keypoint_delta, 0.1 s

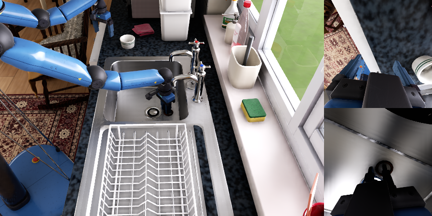R 31 992 989, 6 100 4, 58 0 -81, 26. L -326 795 1416, 0 100 0, 88 0 -48, 94. Camera 1006, 1 71 71, 100 -1 0

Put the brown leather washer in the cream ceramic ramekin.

R500501500515500478485500520 L500500500
